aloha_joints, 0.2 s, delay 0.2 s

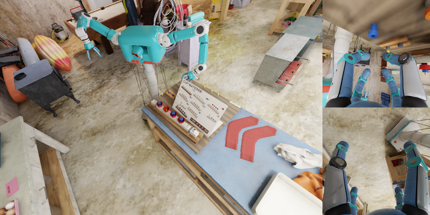R joints -5 127 23 118 131 -84 -54, 310 -375 1236, 1 1 -100, 1 100 1, 126, tips 0 -73 123, 72 0 123, 0 72 123, -72 0 123. L joints 13 112 -75 106 -3 51 -4, 201 476 952, 16 -72 -68, 51 65 -57, 38, tips 0 26 123, 26 0 123, 0 -26 123, -26 0 123. Torso joints 540. Base. Camera 1203 718 1849, -55 -31 -78, -33 94 -14
[0.233, 1.948, -1.316, 1.849, -0.053, 0.892, -0.072, 0.30, 0.000, 0.026, 0.123, 0.026, 0.000, 0.123, 0.000, -0.026, 0.123, -0.026, 0.000, 0.123, -0.085, 2.225, 0.409, 2.066, 2.278, -1.472, -0.949, 1.00, 0.000, -0.073, 0.123, 0.072, 0.000, 0.123, 0.000, 0.072, 0.123, -0.072, 0.000, 0.123, 0.540, 0.000, 0.000, 0.000]

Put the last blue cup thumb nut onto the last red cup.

[0.296, 1.988, -1.194, 1.992, -0.424, 0.680, -0.346, 0.31, 0.000, 0.026, 0.123, 0.026, 0.000, 0.123, 0.000, -0.026, 0.123, -0.026, 0.000, 0.123, -0.085, 2.224, 0.409, 2.066, 2.279, -1.472, -0.949, 1.00, 0.000, -0.073, 0.123, 0.072, 0.000, 0.123, 0.000, 0.072, 0.123, -0.072, 0.000, 0.123, 0.540, 0.000, 0.000, 0.000]
